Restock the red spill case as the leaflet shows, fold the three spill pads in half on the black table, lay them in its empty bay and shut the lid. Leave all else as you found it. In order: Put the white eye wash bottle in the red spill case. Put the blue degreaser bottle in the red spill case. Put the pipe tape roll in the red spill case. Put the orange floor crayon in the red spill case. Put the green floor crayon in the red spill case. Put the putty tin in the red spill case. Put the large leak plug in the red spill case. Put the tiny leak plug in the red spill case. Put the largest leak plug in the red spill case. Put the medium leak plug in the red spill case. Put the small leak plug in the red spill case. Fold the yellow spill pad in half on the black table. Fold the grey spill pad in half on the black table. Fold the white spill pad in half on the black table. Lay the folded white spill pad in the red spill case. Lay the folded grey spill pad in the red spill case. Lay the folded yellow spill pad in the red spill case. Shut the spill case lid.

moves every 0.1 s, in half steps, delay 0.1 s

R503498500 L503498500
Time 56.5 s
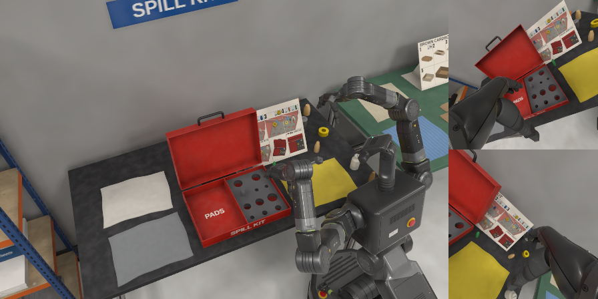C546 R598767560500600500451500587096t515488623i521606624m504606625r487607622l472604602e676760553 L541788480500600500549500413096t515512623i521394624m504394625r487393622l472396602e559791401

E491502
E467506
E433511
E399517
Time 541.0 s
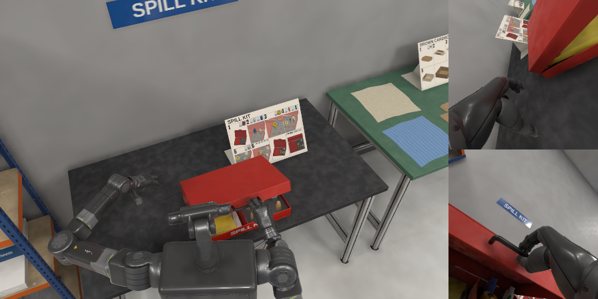C546 R511825480465528589490404526000t516539624i523554625m506554624r490541558l478541553e545850358 L395830511490597524427510432090t515506625i524401626m506401626r490460566l479461560e343789417

R509546481e444496471
R509546483
R508544485498498500500
R508542487496500499500e501492484
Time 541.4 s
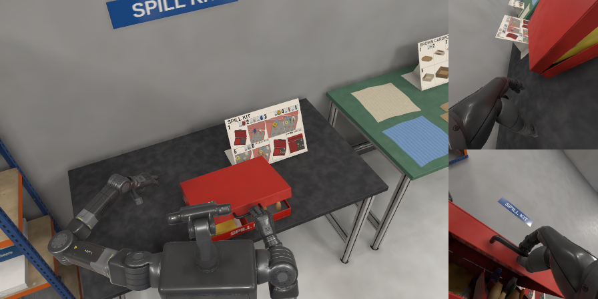C546 R512833477465528589490404526001t515538624i523554625m506554625r490541558l478541553e536849353 L394830511490596524427510432090t515506625i524401626m506401626r490460566l479461560e343789417

R506538489494500499500
R506534491t500504498
R506530491496500499500e506496491
R505528493e509496493
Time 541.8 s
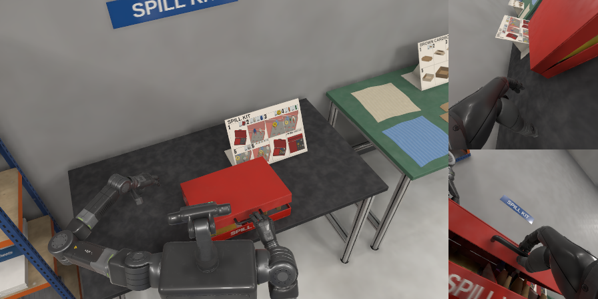C546 R513840476465531588489405529001t515538624i523554625m506554625r490541558l478541553e536848351 L395830510490596524427509432090t515506625i524401626m506401626r490460566l479461560e343789417

R503524494e513496494
R503520494498500498500i499499499
R503518494
R503516496t500504499e509498497
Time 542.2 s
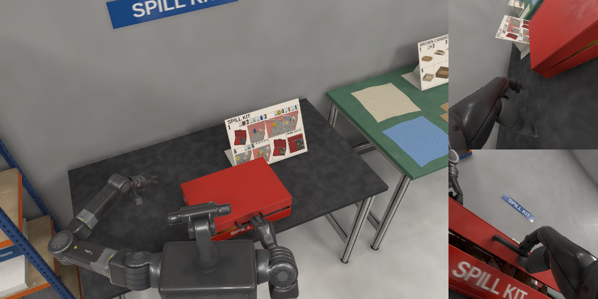C546 R513846475465532588488405530001t515538624i523554624m506554625r490541558l478541553e538847350 L395830511490596524427510432090t515506625i524401626m506401626r490460566l479461560e343789417

R505512497498500500500e510498500
R505510497
R503508496
R502508498i500498500
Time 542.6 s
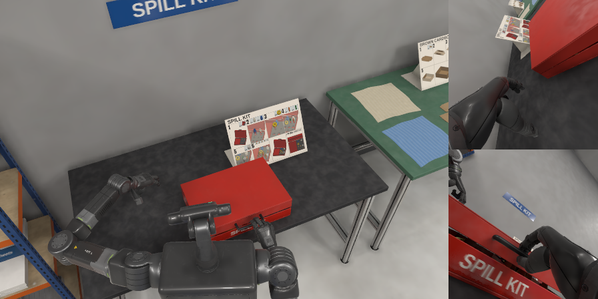C546 R513848474465533588488406531002t515538624i523555624m506554625r490541558l478541553e538847350 L395830510490597524427510432090t515506625i524401626m506401626r490460566l479461560e343789417

R502506498
R504506499
R502506498498500500500
R502506498
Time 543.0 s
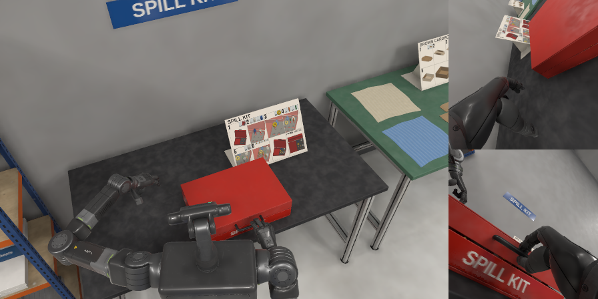C546 R513850474465533588488406531002t515538624i523554625m506554625r490541558l478541553e538847350 L395830510490596524427510432090t515506625i524401626m506401626r490460566l479461560e343789417

R502506498
R504506499
R502506498i500498499
R502508498
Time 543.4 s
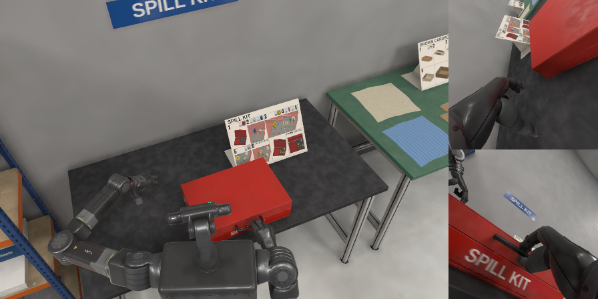C546 R513851474465534588488406531001t515539624i523555625m506555625r490541558l478541553e538847350 L395830510490596524427510432090t515506625i524401626m506401626r490460566l479461560e343789417

Rt500502500i500496498
Re512498500
Rt500500501i499494498m499498499
hold
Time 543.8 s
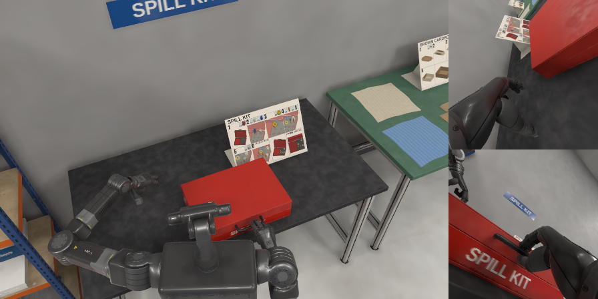C546 R513851474465534588488406531001t515540624i524556625m506556625r490541558l478541553e539847350 L395830510490596524427510432090t515506625i524401626m506401626r490460566l479461560e343789417

Rt500499500i498494498m499498498
Rt500498500i498493498
Rm500497499
Ri499492497m500497499
R504504499498500500500
hold
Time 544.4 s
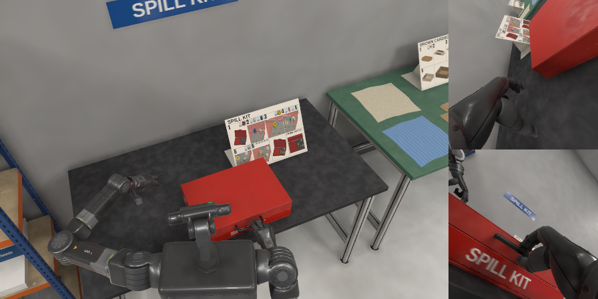C546 R513851474465534587488406531002t515538624i524555625m506555625r490541558l478541553e539847350 L395830510490596524427510432090t515506625i524401626m506401626r490460566l479461560e343789417

Ri498492497m501497498
R502506498
R502508498i498492497
R502508500i498491497
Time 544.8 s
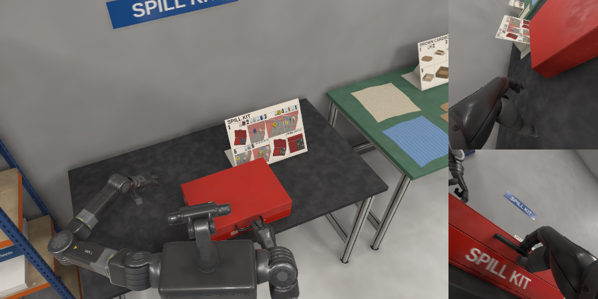C546 R513851474465534587488406531002t515538624i523555625m507555624r490541558l478541553e539847350 L395830510490596524427510432090t515506625i524401626m506401626r490460566l479461560e343789417

R502510500
R502512500m499497499
R502512500i499491496
R504512503
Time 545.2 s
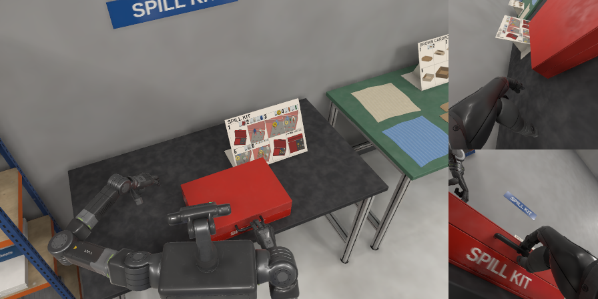C546 R513852474465534588488406531001t515538624i523555625m506554624r490541558l478541553e539848350 L395830510490596524427510432090t515506625i524401626m506401626r490460566l479461560e343789417

R504514503
R502514500i498490496
R502514500m500499500
hold
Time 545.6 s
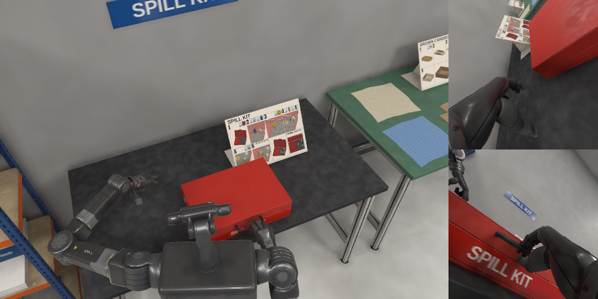C546 R513852475465533588488406531001t515538624i524555624m506553624r490541558l478541553e539848351 L395830510490596524427510432090t515506625i524401626m506401626r490460566l479461560e343789417

hold
R502512500i497489496m499500500
Rm500501500
Ri497488496
Rt500498500i498489496m501502500
R504510501t500492500i499496497m500509501r500500502l501500502
Rt500487500i500504498m500515501l500500503
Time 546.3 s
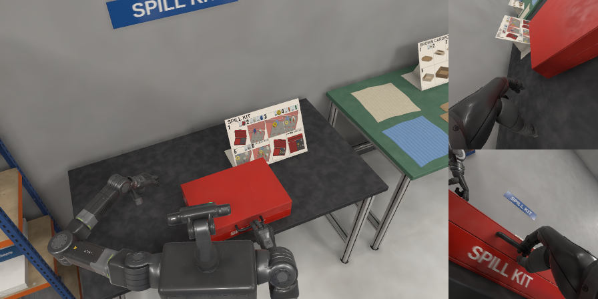C546 R513853475465534587488406531008t515534624i522557624m506559625r490541559l478541554e539848351 L395830510490596524427510432090t515506625i524401626m506401626r490460566l479461560e343789417

R504506501t500483501i500512499m500518501l501499505
Rt500481500i500519499m500519500r500500502
R502496500t500481500i500527500m500519500l501499503
Rt500481500i501525502m500519500r500500502
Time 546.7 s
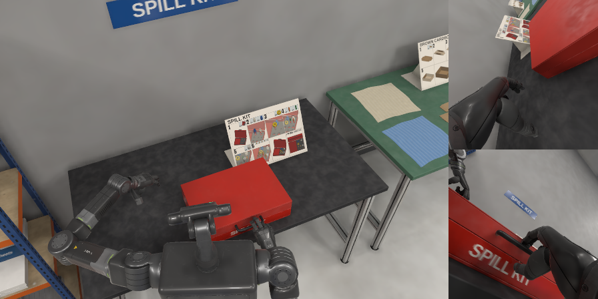C546 R513853475465534587487406532054t515513625i522581624m506582625r490541562l479540558e539848351 L395830510490596524427510432090t515506625i524401626m506401626r490460566l479461560e343789417

R502496502t500481500i501522502m500518500r500500502
Rt500485500i501511501m500514500l500500501
R501498504i501512500m500512500r500500502
Ri501511499m500510500
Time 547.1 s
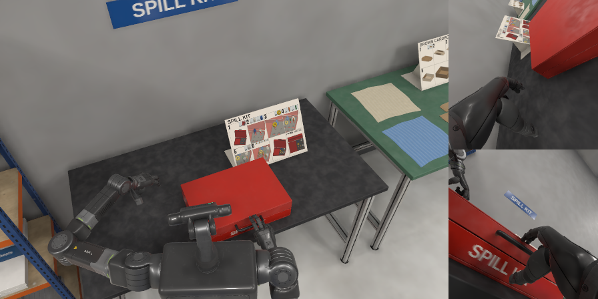C546 R513853474465534587487406532089t515495625i524598626m506599625r490541564l478539559e539848351 L395830510490596524427510432090t515506625i524401626m506401626r490460566l479461560e343789417

R502498500i500504500m500503500r500500502
R505496493m500499500r500499501
R509492483i500498500r500499501
R512490476m500498500
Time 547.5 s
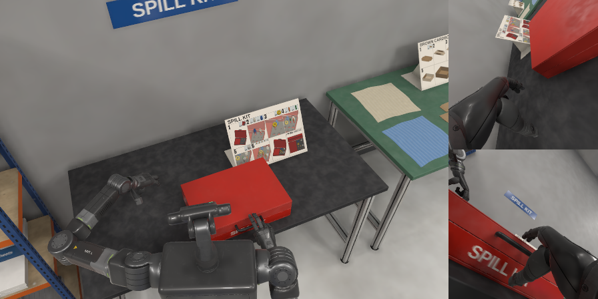C546 R514852473465534587487406532091t515495625i524600626m506600625r490540565l479539559e539847349 L395830510490596524427510432090t515506625i524401626m506401626r490460566l479461560e343789417

R515488470e517482470
R518486466e520478467
R523486469500500502500
R530484477497502506500
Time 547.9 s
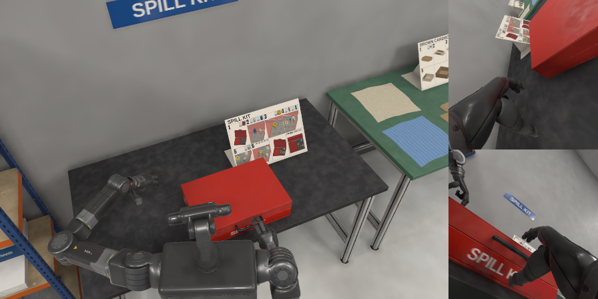C546 R517849466465534587488406532090t515495625i524600625m506600625r490540566l479539559e542843343 L395830510490596524427510432090t515506625i524401626m506401626r490460566l479461560e343789417

R539486486495504507500
R544486493492504509500
R547486496494504509500
R547486496494504511500
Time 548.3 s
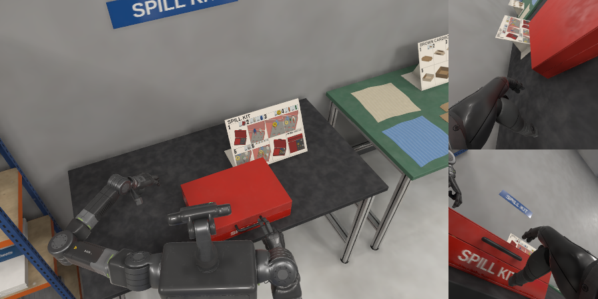C546 R525847464465536587494407536090t515495625i524600625m506600625r490540566l479539559e546840340 L395830510490596524427510432090t515506625i524401626m506401626r490460566l479461560e343789417

R547486497492504509500
R547486497492506509500
R547486497492506509500
R547488496494506511500
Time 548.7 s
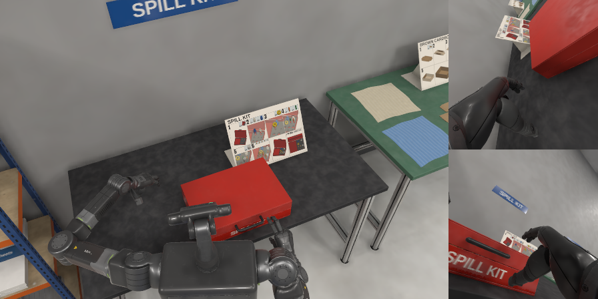C546 R534844464466538586501409541090t515495625i524600625m506600625r490540566l479539559e551837338 L395830510490596524427510432090t515506625i524401626m506401626r490460566l479461560e343789417

R547486497494504509500
R547486497492504509500
R547486497492504509500
R545486495492506511500
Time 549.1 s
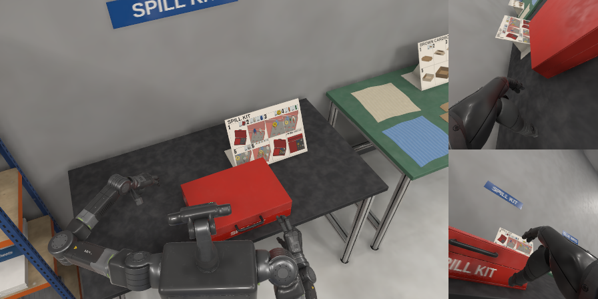C546 R542842463466540585507411545090t515495625i524600625m506600625r490540566l479539559e556834337 L395830510490596524427510432090t515506625i524401626m506401626r490460566l479461560e343789417

R541488497494506509500
R537490498495504507500
R528492501497502506500
R520494499497502504500
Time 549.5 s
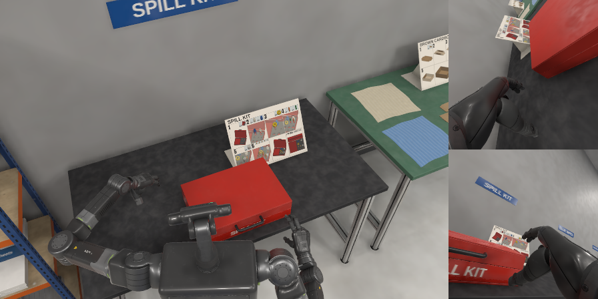C546 R549840462466541585513413547090t515495625i524600625m506600625r490540566l479539559e559831335 L395830510490596524427510432090t515506625i524401626m506401626r490460566l479461560e343789417

R512498500
R506498501
hold
hold
hold
